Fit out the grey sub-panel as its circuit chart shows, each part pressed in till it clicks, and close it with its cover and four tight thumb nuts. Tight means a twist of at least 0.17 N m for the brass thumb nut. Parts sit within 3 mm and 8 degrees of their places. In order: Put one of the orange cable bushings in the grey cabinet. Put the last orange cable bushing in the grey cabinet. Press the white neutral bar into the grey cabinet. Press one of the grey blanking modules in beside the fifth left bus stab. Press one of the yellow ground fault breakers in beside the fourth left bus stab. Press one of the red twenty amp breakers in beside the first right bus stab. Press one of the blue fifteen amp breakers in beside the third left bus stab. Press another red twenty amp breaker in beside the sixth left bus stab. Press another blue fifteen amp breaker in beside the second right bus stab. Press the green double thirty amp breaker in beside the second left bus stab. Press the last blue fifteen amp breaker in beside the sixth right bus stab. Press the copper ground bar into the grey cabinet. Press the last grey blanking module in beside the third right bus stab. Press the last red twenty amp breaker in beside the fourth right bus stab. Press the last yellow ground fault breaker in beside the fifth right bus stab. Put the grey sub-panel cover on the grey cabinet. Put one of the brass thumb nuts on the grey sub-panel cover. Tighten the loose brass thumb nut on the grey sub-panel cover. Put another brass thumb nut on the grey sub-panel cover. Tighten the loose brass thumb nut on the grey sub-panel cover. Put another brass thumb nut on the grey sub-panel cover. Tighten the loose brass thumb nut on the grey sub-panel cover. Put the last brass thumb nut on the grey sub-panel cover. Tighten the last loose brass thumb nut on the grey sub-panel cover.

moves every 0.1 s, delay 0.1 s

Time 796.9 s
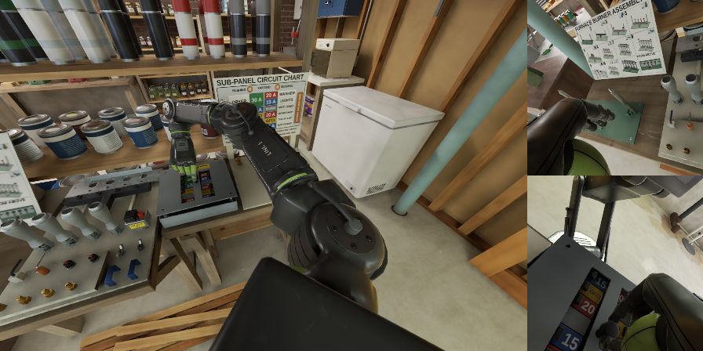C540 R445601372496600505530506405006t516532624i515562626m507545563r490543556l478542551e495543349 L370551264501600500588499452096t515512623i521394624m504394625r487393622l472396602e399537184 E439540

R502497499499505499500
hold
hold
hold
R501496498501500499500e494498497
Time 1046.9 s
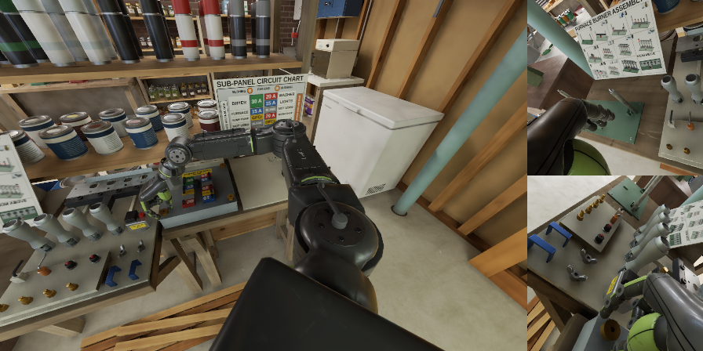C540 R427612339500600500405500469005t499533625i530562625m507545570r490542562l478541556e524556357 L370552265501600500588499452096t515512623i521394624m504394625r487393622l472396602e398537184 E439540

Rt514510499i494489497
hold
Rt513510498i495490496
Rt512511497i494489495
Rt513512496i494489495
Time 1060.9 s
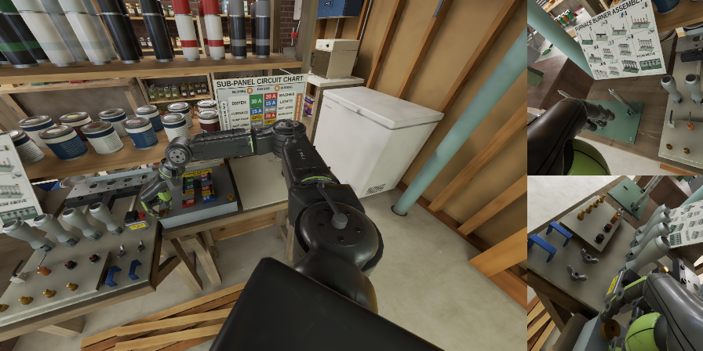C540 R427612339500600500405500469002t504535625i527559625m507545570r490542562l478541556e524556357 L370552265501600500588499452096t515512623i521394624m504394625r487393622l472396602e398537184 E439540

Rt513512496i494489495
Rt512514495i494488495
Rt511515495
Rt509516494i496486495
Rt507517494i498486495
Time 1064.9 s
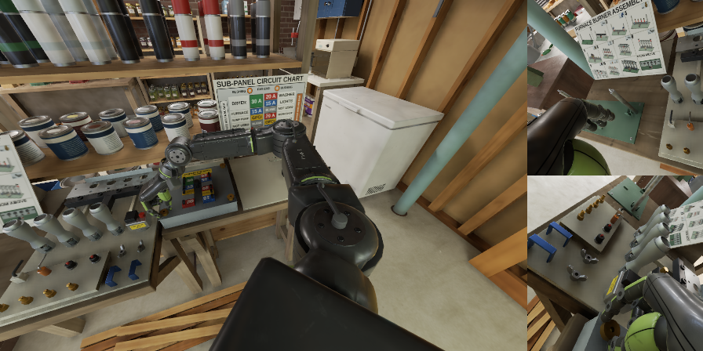C540 R427612339500600500405500469003t505534625i526559626m507545570r490542562l478541556e524556357 L370552265501600500588499452096t515512623i521394624m504394625r487393622l472396602e398537184 E439540

Rt512514495i494488495
Rt510515495i495487495
Rt509516494i496486495
Ri498486495
Rt500499499i498502499
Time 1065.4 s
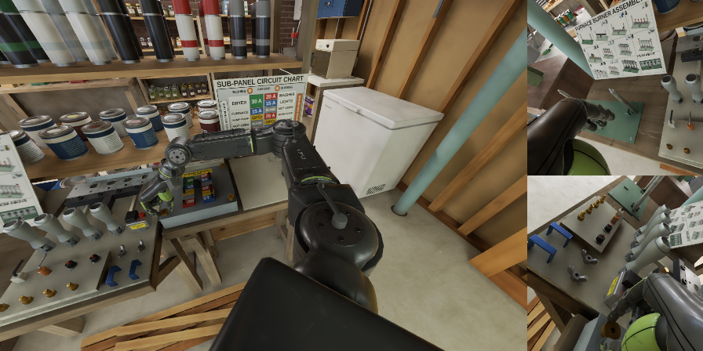C540 R427612339500600500405500469008t516531625i517563626m507545570r490542562l478541556e524556358 L370552265501600500588499452096t515512623i521394624m504394625r487393622l472396602e398537184 E439540

Rt497496500i499505500
Rt496495500i500505500
Rt494497500i504503500
Rt490501500i510499500
Rt486505500i513495500
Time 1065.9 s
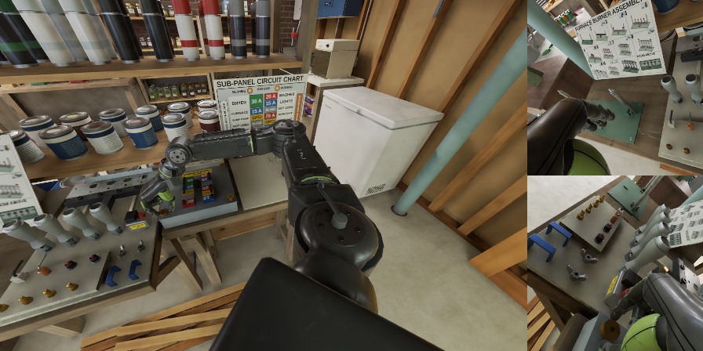C540 R427612339500600500405500469015t514527624i516569625m507545570r490542562l478541556e524556357 L370552265501600500588499452096t515512623i521394624m504394625r487393622l472396602e398537184 E439540

Rt487507500i511493500
Rt495509499i504492499
Rt505512499i497489498
Rt512515498i493486496
Rt514509499i494489497
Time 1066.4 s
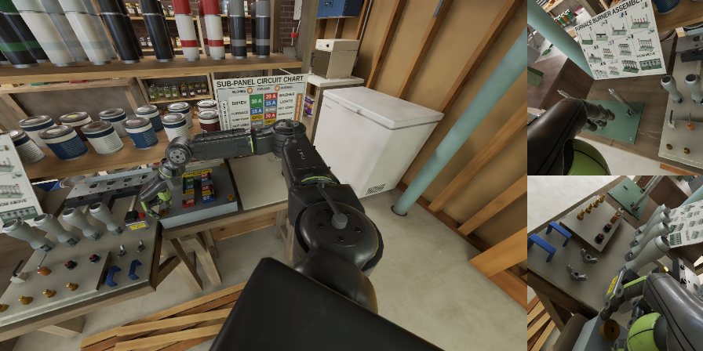C540 R427612339500600500405500469001t501536624i529559625m507545570r490542562l478541556e524556357 L370552265501600500588499452096t515512623i521394624m504394625r487393622l472396602e398537184 E439540

hold
Rt513509498i495490496
Rt512510497i494489495
Rt512511496
Rt513513496i495488495
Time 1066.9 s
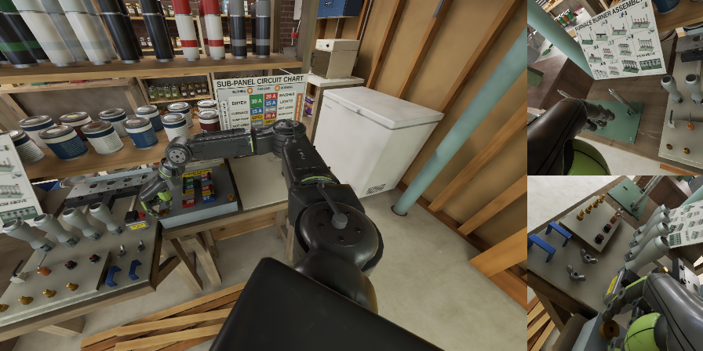C540 R427612339500600500405500469004t505534625i525561626m507545570r490542562l478541556e524556357 L370552265501600500588499452096t515512623i521394624m504394625r487393622l472396602e398537184 E439540

Rt512514495i495487495
Rt512515495
Ri497485495
Rt504500500i498500500
Rt502497500i499503500
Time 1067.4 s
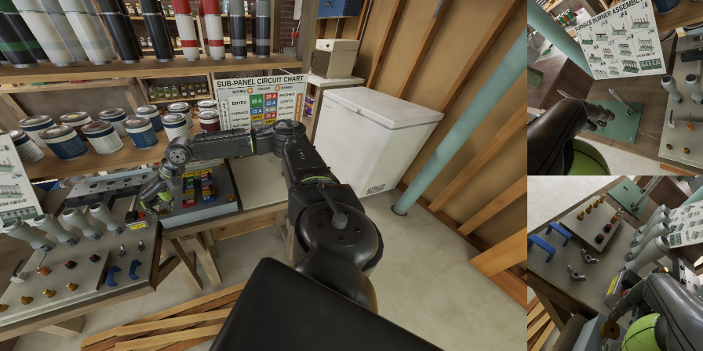C540 R427612339500600500405500469009t513531625i516564625m507545570r490542562l478541556e524556357 L370552265501600500588499452096t515512623i521394624m504394625r487393622l472396602e398537184 E439540

Rt501496500i500504500
Rt498497499i502503499
Rt492499500i508500500
Rt487503500i512497500
R500499499t486507500i512493500
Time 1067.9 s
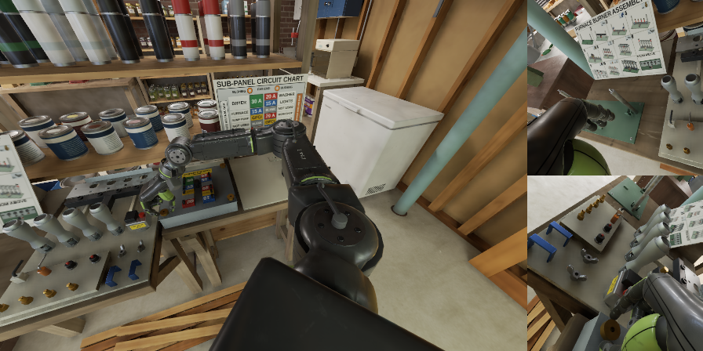C540 R427612339500600500405500469015t512527624i518569625m507545570r490542562l478541556e524556357 L370552265501600500588499452096t515512623i521394624m504394625r487393622l472396602e398537184 E439540

Rt492508500i507493500
Rt502511499i500490498
Rt509514498i494487496
Rt512514497i493486495
Rt513509499i494490497
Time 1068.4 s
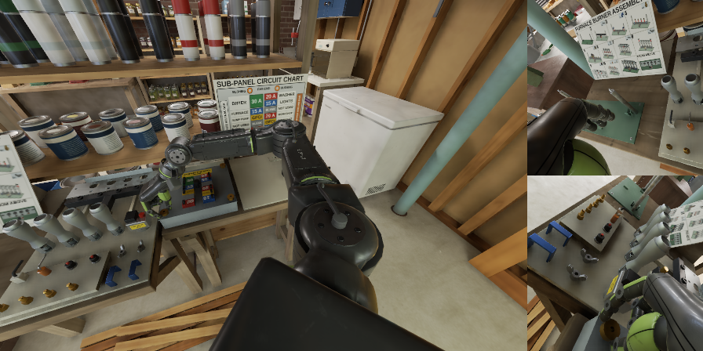C540 R427612339500600500405500469000t501537624i528558625m507545570r490542562l478541556e524556357 L370552265501600500588499452096t515512623i521394624m504394625r487393622l472396602e398537184 E439540

hold
Rt513510498i495490496
Rt513512496i495489495
Rt513513496i494488495
Rt512514495i494488495
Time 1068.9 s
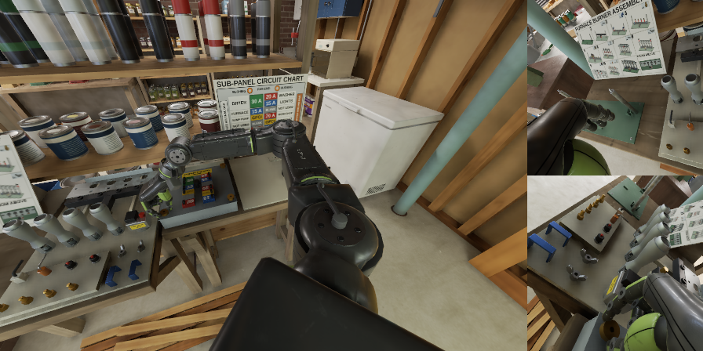C540 R427612339500600500405500469005t506533625i525561625m507545570r490542562l478541556e524556357 L370552265501600500588499452096t515512623i521394624m504394625r487393622l472396602e398537184 E439540

Rt511515495
Rt509516494i497486495
hold
Rt501498499i498502500
Rt500495500i500505500
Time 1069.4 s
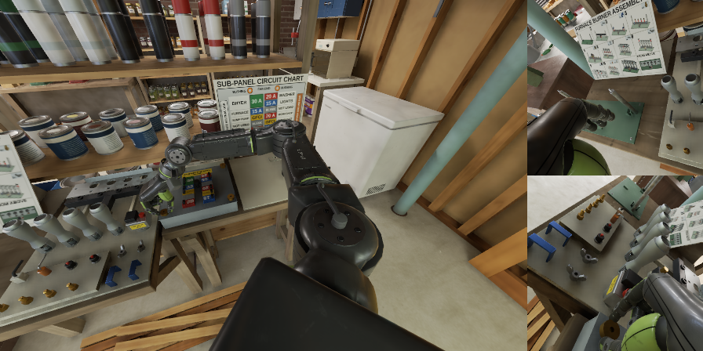C540 R427612339500600500405500469009t516531625i515564625m507545570r490542562l478541556e524556357 L370552265501600500588499452096t515512623i521394624m504394625r487393622l472396602e398537184 E439540

Rt499496500i501504500
Rt494498500i505502500
Rt488502500i510498500
Rt486506500i513494500
Rt490508500i510493500
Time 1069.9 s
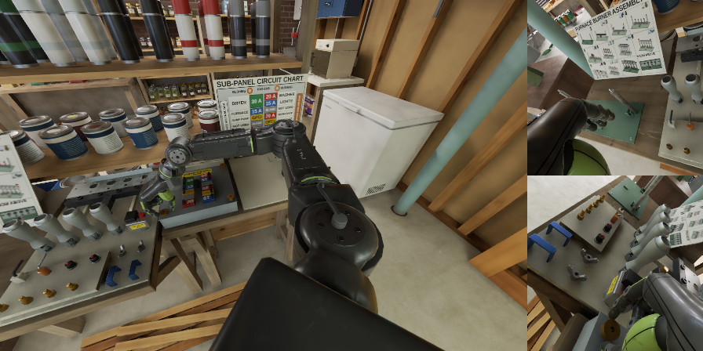C540 R427612339500600500405500469015t509527624i521568625m507545570r490542562l478541556e524556357 L370552265501600500588499452096t515512623i521394624m504394625r487393622l472396602e398537184 E439540

Rt498509499i503492499
Rt506512499i496488498
Rt511514498i493486496
Rt513510499i494489496
hold
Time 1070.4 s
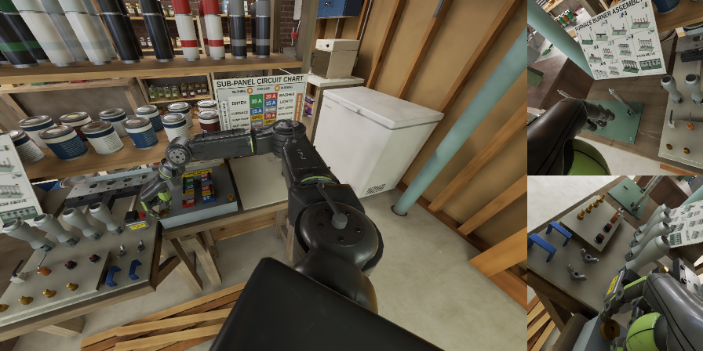C540 R427612339500600500405500469001t502536624i528558625m507545570r490542562l478541556e524556357 L370552265501600500588499452096t515512623i521394624m504394625r487393622l472396602e398537184 E439540

Rt513510498i495490496
Rt513511497i494489495
Rt513512496i494488495
Rt513513496i494488495
Rt513514495i495487495
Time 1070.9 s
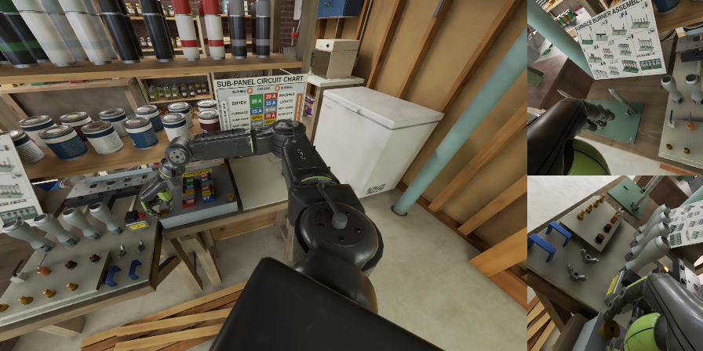C540 R427612339500600500405500469006t506533625i524562626m507545570r490542562l478541556e524556357 L370552265501600500588499452096t515512623i521394624m504394625r487393622l472396602e398537184 E439540

Ri496486495
Rt508516494i498485495
Rt501500499i497501499
Rt499497500i499504500
Rt498496500i499504500
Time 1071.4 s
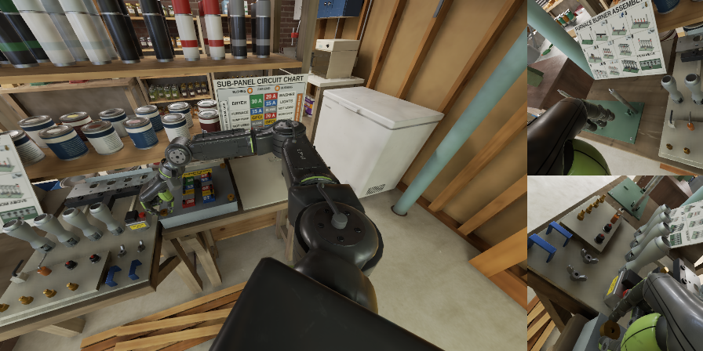C540 R427612339500600500405500469010t517530625i516565625m507545570r490542562l478541556e524556357 L370552265501600500588499452096t515512623i521394624m504394625r487393622l472396602e398537184 E439540

Rt496497500i503503500
Rt490500500i508500500
Rt487504500i513496500
Rt487507500i512493500
Rt494508499i506492499
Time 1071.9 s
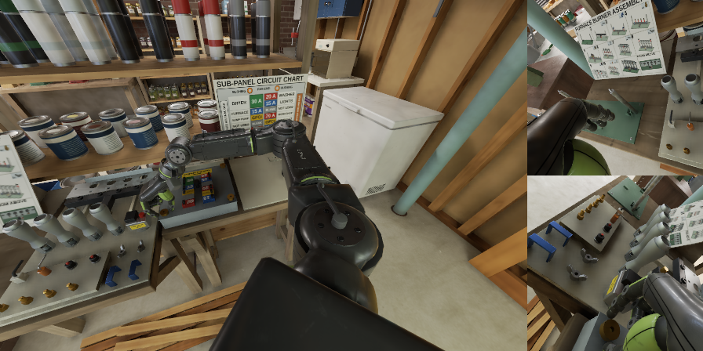C540 R427612339500600500405500469013t506528625i524567626m507545570r490542562l478541556e524556357 L370552265501600500588499452096t515512623i521394624m504394625r487393622l472396602e398537184 E439540

Rt503511499i498489498
Rt510514498i493486496
Rt511514498i493486496
Rt513509499i495490497
hold
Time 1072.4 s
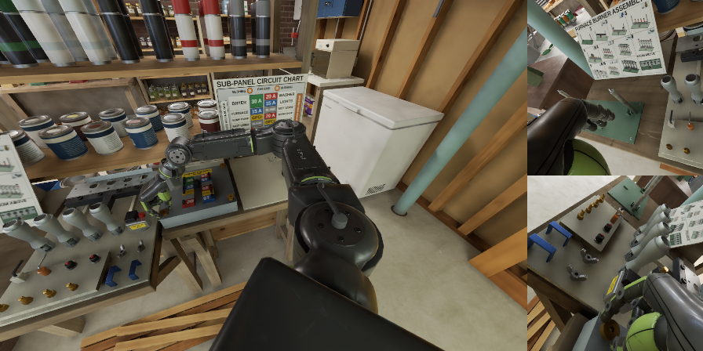C540 R427612339500600500405500469000t502537624i527558625m507545570r490542562l478541556e524556357 L370552265501600500588499452096t515512623i521394624m504394625r487393622l472396602e398537184 E439540

hold
hold
Rt511511498i495490496
hold
Rt511511497
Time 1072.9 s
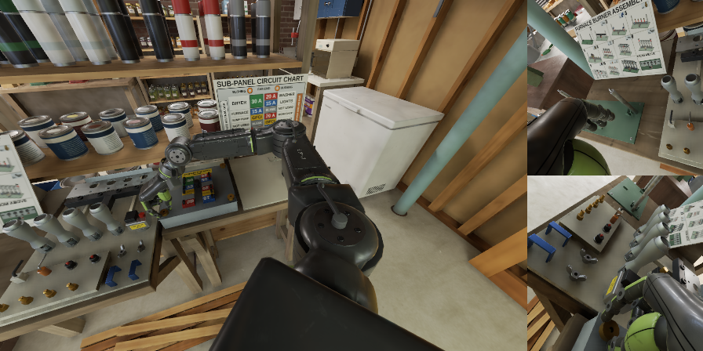C540 R426612339500600500405500469003t505534625i526560626m507545570r490542562l478541556e524556357 L370552265501600500588499452096t515512623i521394624m504394625r487393622l472396602e398537184 E439540

hold
hold
Rt504511497i498491496
Rt498503499i501499498
Rt495497500i503504500
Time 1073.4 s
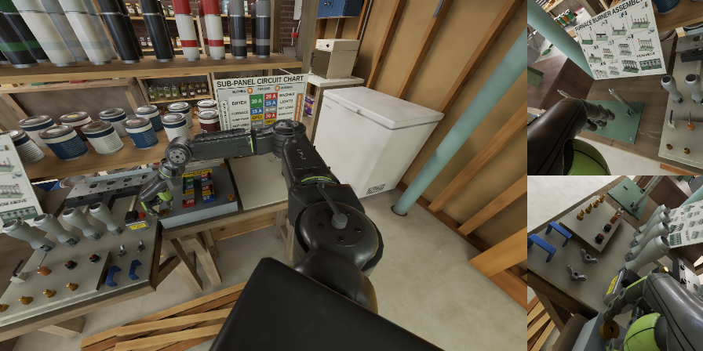C540 R427612339500600500405500469005t506533625i524561626m507545570r490542562l478541556e524556357 L370552265501600500588499452096t515512623i521394624m504394625r487393622l472396602e398537184 E439540

Rt498496500i502504500
Rt503495500i497505500
Rt509495500i492505500
Rt511496500i490503500
Rt499500500i501499500
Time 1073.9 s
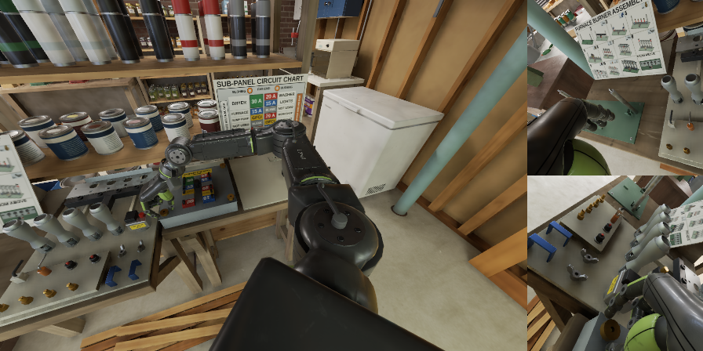C540 R427612339500600500405500469013t507528625i523568625m507545570r490542562l478541556e524556357 L370552265501600500588499452096t515512623i521394624m504394625r487393622l472396602e398537184 E439540

Rt499500500i500499500m500499502r500500502l500500501
Rt503499500i497500500m500499504r500499503l500500502
Rt506498500i495501500m500499504r500499503
R501500499i497501500
R501502499i499500500l500499501
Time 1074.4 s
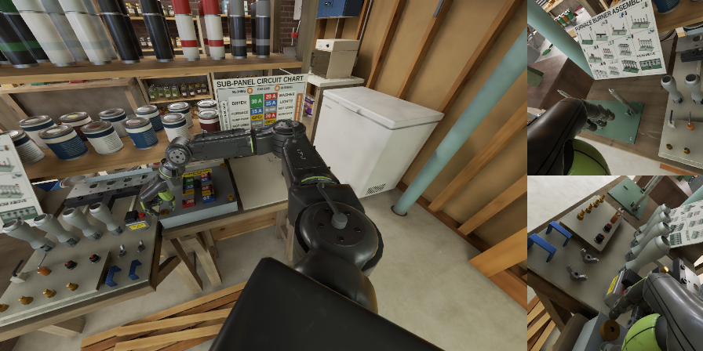C540 R427612339500600500405500469015t513526625i517568625m507544573r490541565l478541557e524556357 L370552265501600500588499452096t515512623i521394624m504394625r487393622l472396602e398537184 E439540

R501503499i499500500
hold
Rl501500501
hold
Rt501499500l501499501
R500500499
R500498499
R500497498t500505500i500490500
